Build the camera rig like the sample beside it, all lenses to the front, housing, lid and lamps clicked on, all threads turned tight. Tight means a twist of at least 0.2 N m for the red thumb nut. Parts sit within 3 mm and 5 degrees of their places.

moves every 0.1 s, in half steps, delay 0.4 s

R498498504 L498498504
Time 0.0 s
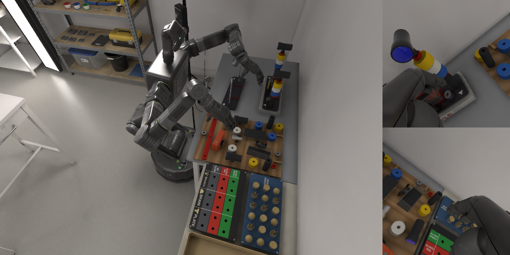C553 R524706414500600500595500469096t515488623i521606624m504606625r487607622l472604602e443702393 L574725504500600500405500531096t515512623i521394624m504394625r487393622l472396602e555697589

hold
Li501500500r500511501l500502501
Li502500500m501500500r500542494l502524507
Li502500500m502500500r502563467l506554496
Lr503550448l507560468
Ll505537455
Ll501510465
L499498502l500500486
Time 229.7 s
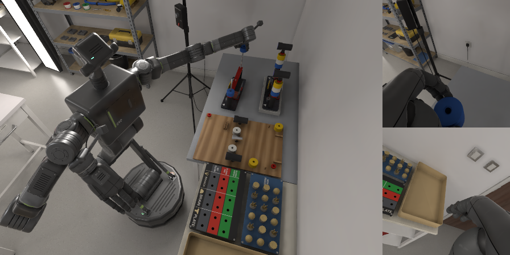C553 R437670318500600500585500447096t515488623i521606624m504606625r487607622l472604602e363673303 L572711570534591525559500419039t515482624i523429625m506428625r490457556l478458551e495688526

L497514496
hold
hold
L498496499
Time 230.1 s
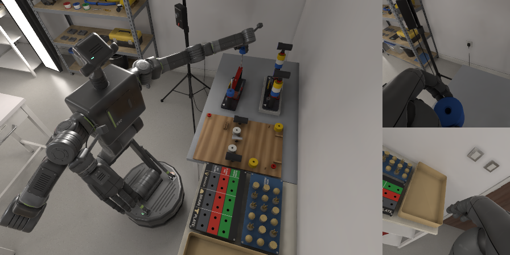C553 R437670318500600500585500447096t515488623i521606624m504606625r487607622l472604602e363673303 L572715571532591525559501419039t514482624i523429625m506427625r490457556l478458551e495689526

hold
hold
L498512499
L498526499
L498532499t502474493m499515495
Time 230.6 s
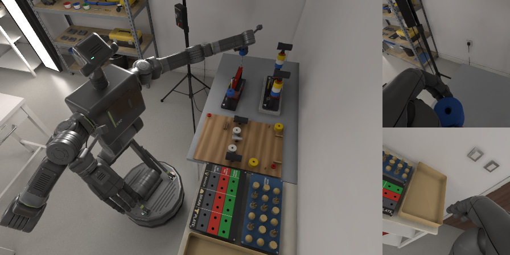C553 R437670318500600500585500447096t515488623i521606624m504606625r487607622l472604602e363673303 L572717571532591525559501419039t514482624i524429625m506427625r490457556l478458551e495690526

L498528499
L498516499
hold
hold
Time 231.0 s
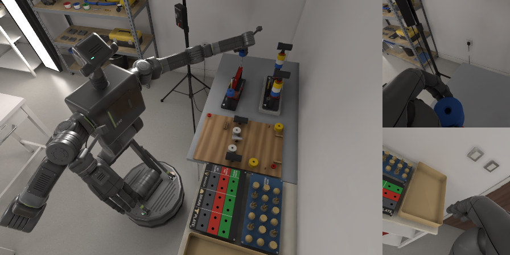C553 R437670317500600500585500447096t515488623i521606624m504606625r487607622l472604602e363673303 L572720571532591525559501419039t514482624i524429625m506427625r490457556l478458551e495691526

hold
L498516499
L498540499
L499564497e492518503
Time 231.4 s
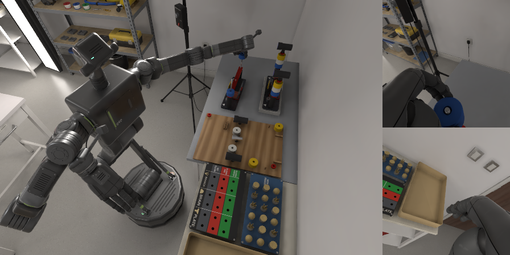C553 R437670318500600500585500447096t515488623i521606624m504606625r487607622l472604602e363673303 L572724571532591525559501419039t514482624i523429625m506427625r490457556l478458551e494693526

L499576497
L496572498498500499500t503473494
L497558496
L498536499
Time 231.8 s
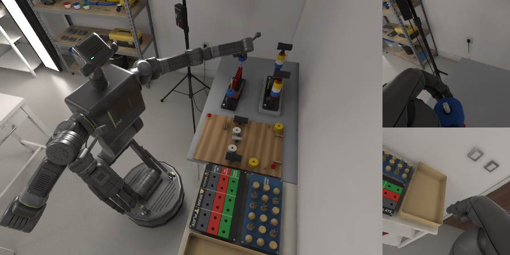C553 R437670317500600500585500447096t515488623i521606624m504606625r487607622l472604602e363673303 L572730571532591525559501419039t514482624i523429625m506427625r490457556l478458551e494694526

L498522499t501479496i499510498m500511497
Lt500493499i500503499m500504499
Lt499500500i500499500m500499500
L499496497t500501500i500498500m500498500
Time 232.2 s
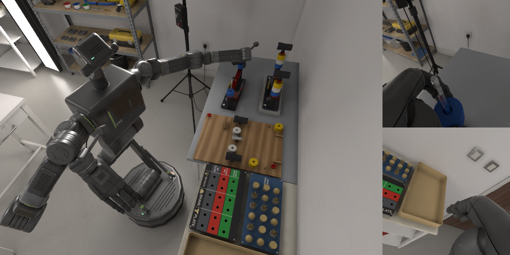C553 R437670318500600500585500447096t515488623i521606624m504606625r487607622l472604602e364673303 L572745571533591524559500419039t515482624i523429625m506428625r490457556l478458551e493699526

Lt500501500i500498500m500498500
Lt500502500i500498500m500498500
Lt500505500i500494500m500495500r500501501l500501501
Lt500506500i500491500m500492500r500501502
Lt500504500i500492500r500502506l501502505
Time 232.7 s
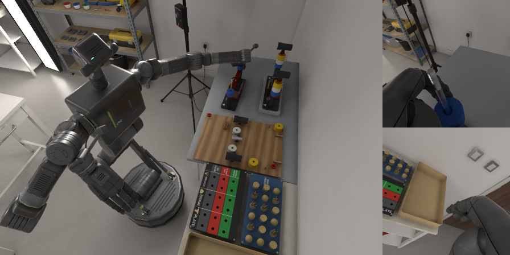C553 R437670317500600500585500447096t515488623i521606624m504606625r487607622l472604602e364673303 L572747571533591524559500419043t515485625i524428625m506426626r490457556l478458551e493700525

Lt500501500r500501504l501501504
L496492498r500503504
L490476493r500502503l500500502
L484456488t500502500i500497500m500497500r500501503
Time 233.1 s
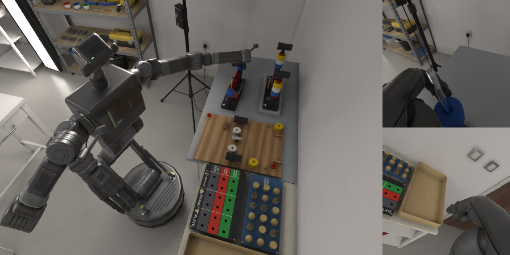C553 R437670318500600500585500447096t515488623i521606624m504606625r487607622l472604602e364673303 L572747571533591524559500419055t515490625i524420625m506419626r490458557l478459552e493700525

L476436477500504500500t500503500l500500502
L469426463500508500500m500497500r500500502
L469430445500514500500t500501500i500499500r500500502l501500502
L472440426500522500500r500499501
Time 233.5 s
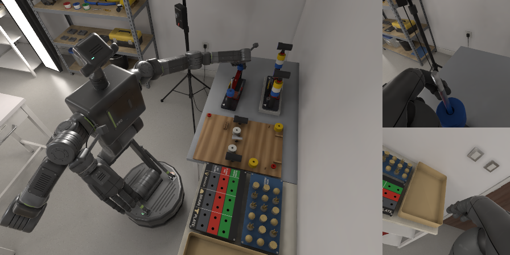C553 R437670318500600500585500447096t515488623i521606624m504606625r487607622l472604602e364673303 L571744570533591524559500419058t515490625i524417625m506417626r490461563l478461556e493700526

L477456415500528500500r500499501
L479466412500530500500l500500501
L482472411499530502500
L484470412497530501500
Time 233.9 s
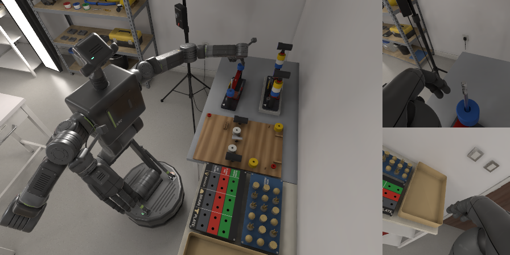C553 R437670318500600500585500447096t515488623i521606624m504606625r487607622l472604602e363673303 L566730561535591522553501415064t515493625i524414625m506414625r490461565l479461558e486694536

L484470410498532499500
L482472411500532500500
L482472411500532500500
L484472410498530499500
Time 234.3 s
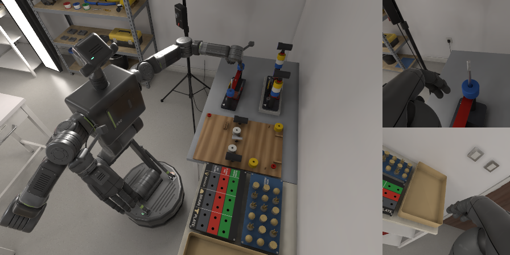C553 R437670318500600500585500447096t515488623i521606624m504606625r487607622l472604602e364673303 L562723543539591515533501406064t515493625i524414625m506414625r490460566l479461559e480689542

L484472410498530499500e512508490
L484472410499532502500
L484478412499532502500
L484484412500532500500e517510484
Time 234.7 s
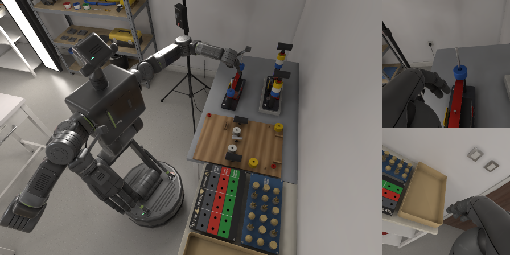C553 R437670317500600500585500447096t515488623i521606624m504606625r487607622l472604602e364673303 L558718524541591505511501401064t515493625i524414625m506414625r490460566l479461560e480687542

L485494412500530500500e520504481
L484504412498530499500
L484518410498532499500
L484524414500532500500
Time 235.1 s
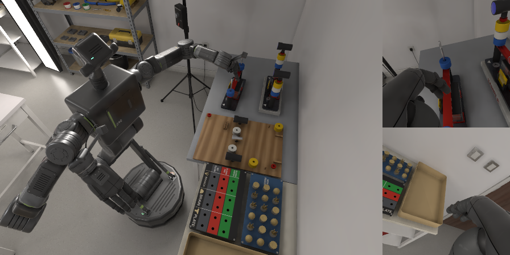C553 R437670317500600500585500447096t515488623i521606624m504606625r487607622l472604602e363673303 L555713505541591496489500401064t515493625i524414625m506414625r490460566l479461560e483690539

L484532414500530500500
L484536414500530500500
L485536417500530500500
L486536415498530499500
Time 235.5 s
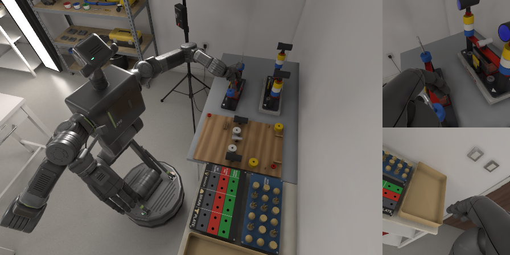C553 R437670317500600500585500447096t515488623i521606624m504606625r487607622l472604602e364673303 L552715486540591486467500406064t515493625i524414625m506414625r490460566l479461560e487693535

L485538417497530501500
L484538416500530500500
L485536417500530500500
L486536415500530500500e515524461
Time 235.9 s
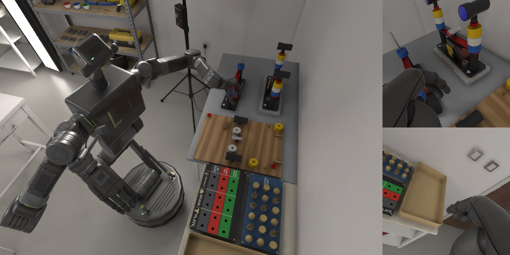C553 R437670317500600500585500447096t515488623i521606624m504606625r487607622l472604602e364673303 L549722468536591478447501415064t515493625i524414625m506414625r490460566l479461560e491699528

L487536418498528499500
L487538418498528499500
L484552423500528500500
L487562431500526500500
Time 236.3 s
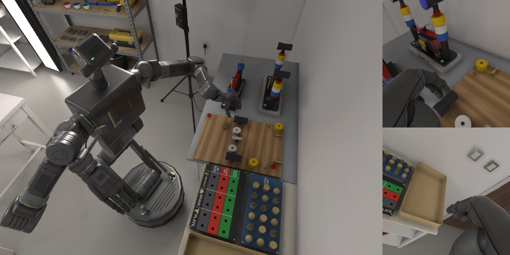C553 R437670317500600500585500447096t515488623i521606624m504606625r487607622l472604602e364673303 L546731449530591471430500429064t515493625i524414625m506414625r490460566l479461560e495706520

L491576451498518499500
L494584472498510499500e488530492
L495580491e487524500
L499566502
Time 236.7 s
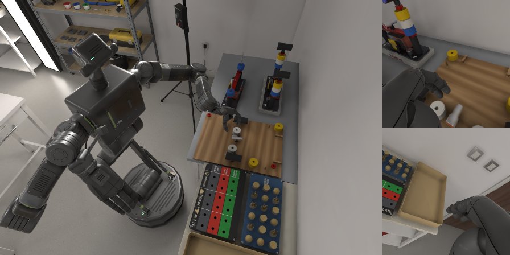C553 R437670317500600500585500447096t515488623i521606624m504606625r487607622l472604602e364673303 L543741432523591466417500445064t515493625i524414625m506414625r490460566l479461560e497712512

L498538504
L499512502
hold
hold
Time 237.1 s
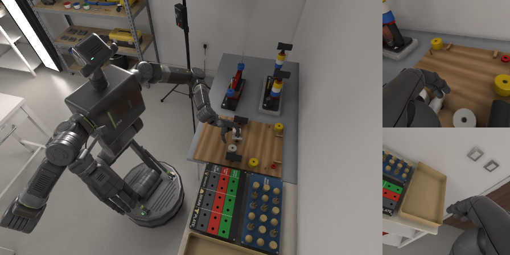C553 R437670317500600500585500447096t515488623i521606624m504606625r487607622l472604602e363673303 L542757427521591464413500450064t515493625i524414625m506414625r490460566l479461560e495718509

hold
hold
L501498503
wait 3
L501510498
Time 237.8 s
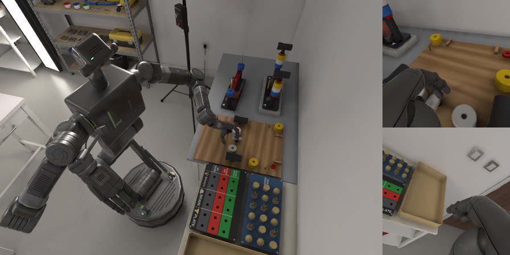C553 R437670317500600500585500447096t515488623i521606624m504606625r487607622l472604602e363673303 L542761427521591463413500450064t515493625i524414625m506414625r490460566l479461560e494720509

L505522494
L507534490499500502500
L509540487
L507542486
L507538486
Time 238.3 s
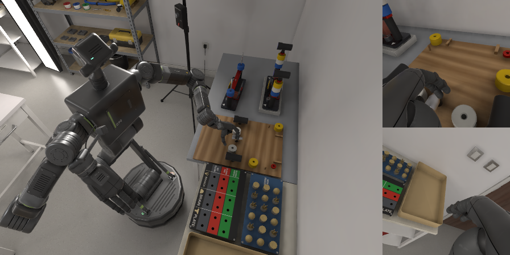C553 R437670317500600500585500447096t515488623i521606624m504606625r487607622l472604602e363673303 L542762427521591463413500450064t515493625i524414625m506414625r490460566l479461560e494720509

L505526489
L504518493
L502508496
L500502500
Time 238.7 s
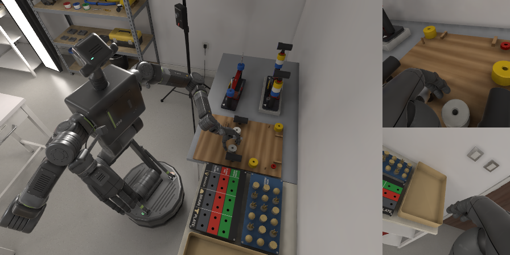C553 R437670317500600500585500447096t515488623i521606624m504606625r487607622l472604602e363673303 L544771424520591463413499450064t515493625i524414625m506414625r490460566l479461560e493724506

hold
hold
Lt500496500i500505500m500505500
L499500502
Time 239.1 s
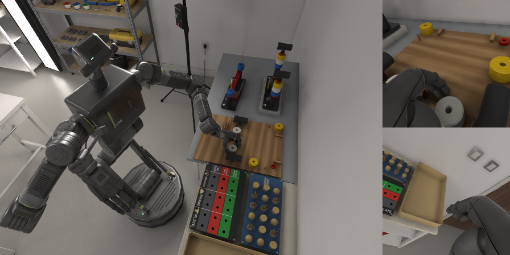C553 R437670317500600500585500447096t515488623i521606624m504606625r487607622l472604602e363673303 L545774422521591463413499450064t515493625i524414625m506414625r490460566l479461560e492726503

Lt500496500i500505500m500505500
Lt500496500i500505500m500505500
Lt500496500i500505500m500505500
Lt500496500i500505500m500505500
Lt500496500i500505500m500505500
Lt500496500i500505500m500505500
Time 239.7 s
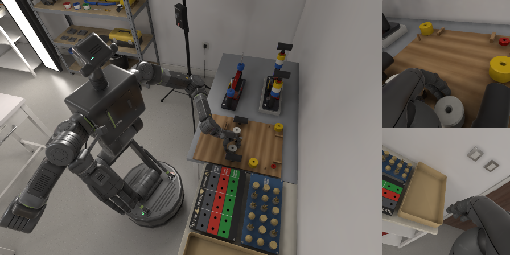C553 R437670317500600500585500447096t515488623i521606624m504606625r487607622l472604602e363673303 L545774422521591463413499450055t515489625i524419625m506418626r490460566l479461560e492727503

Lt500496500i500505500m500506500
Lt500501500i500505500m500500499
Lt500494499i500501500m500503499
Lt501483497i499505499m500507498r500500498l500500498
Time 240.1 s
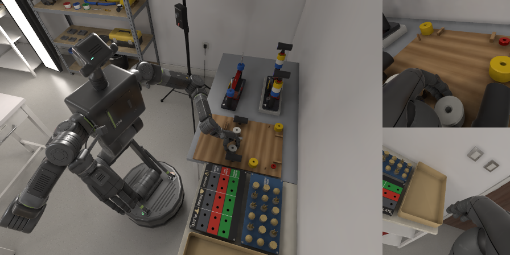C553 R437670317500600500585500447096t515488623i521606624m504606625r487607622l472604602e363673303 L545774422521591463413499450045t515485625i524425625m506424626r490460566l479461560e492727503

Lt502474494i499509497m500512496r500500497
Lt502473494i499512497m500513496r500500497l501500497
Lt502473494i499514497m500514496r500500497
Lr500500497l501499498
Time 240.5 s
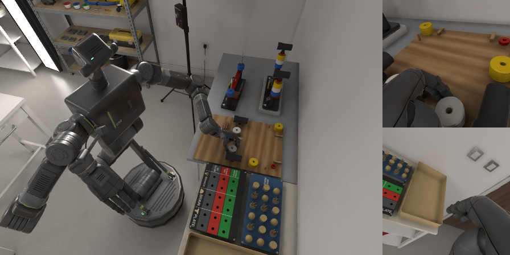C553 R437670317500600500585500447096t515488623i521606624m504606625r487607622l472604602e363673303 L545774422521591463413499450042t515484624i524428626m506427625r490460566l479461559e492727503

Lr500500497l500500498
Lr500500497l500500498
hold
Lr500499497l500499498
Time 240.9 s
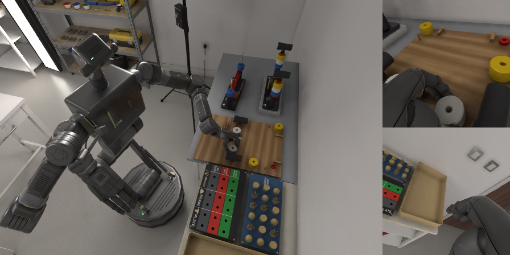C553 R437670317500600500585500447096t515488623i521606624m504606625r487607622l472604602e363673303 L545774422521591463413499450039t516482624i524429625m506428625r490460562l479460556e492727503

hold
hold
L499486502r499499499l500499498e506490501
L499466502e510482503
L501444512500504500500
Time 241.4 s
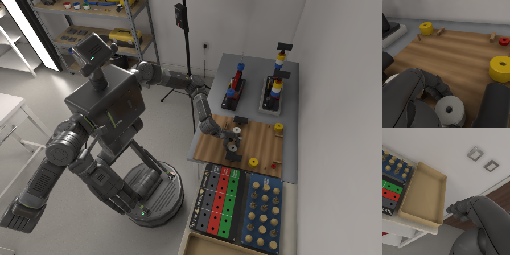C553 R437670317500600500585500447096t515488623i521606624m504606625r487607622l472604602e363673303 L545774422521591463413499450039t516482624i525429625m506428625r490460558l479460553e492727503

L502432528500512500500r500498499
L502428546500522500500
L504430560500528500500
L505434567500532500500
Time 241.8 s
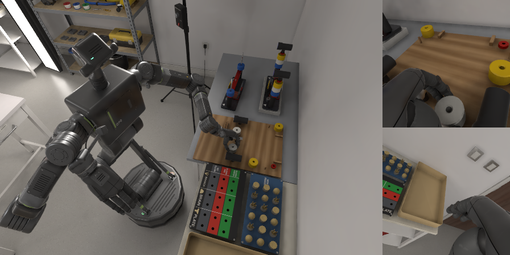C553 R437670317500600500585500447096t515488623i521606624m504606625r487607622l472604602e363673303 L545770422521591463413499450039t516482624i525429625m506428625r490459557l478458551e493725504

L504438569500534500500
L504440569500534500500
L504438569500534500500
L505440567499532502500
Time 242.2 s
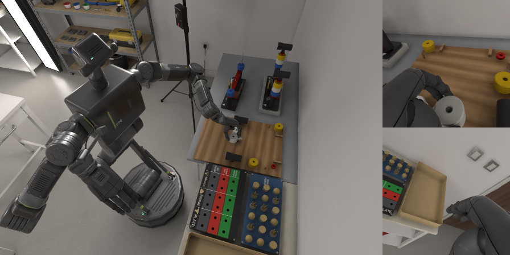C553 R437670317500600500585500447096t515488623i521606624m504606625r487607622l472604602e363673303 L545756432514591461406500465039t516482624i525429625m506428625r490457556l478458551e493715516

L506440570499532502500
L504442569500534500500
L504440569500536500500
L504444569500534500500
